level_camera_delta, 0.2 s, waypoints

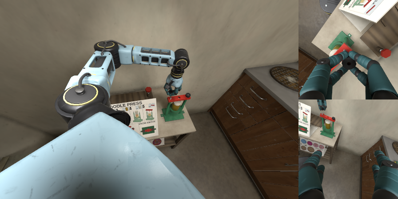R 523 301 -58, -11 58 81, 89 -31 34, 112, tips 19 -66 131, 19 66 131, -19 66 131, -19 -66 131. L 134 470 393, -1 100 1, -79 -1 61, 0, tips 19 8 131, 19 -7 132, -19 -7 131, -19 11 131. Base. Head 49 54. Camera 754, 0 81 58, 100 0 0

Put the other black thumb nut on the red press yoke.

R500500500500500500500 L506513486499494500500t499494498i500510496m500508496r500492497 B500500500 E499500
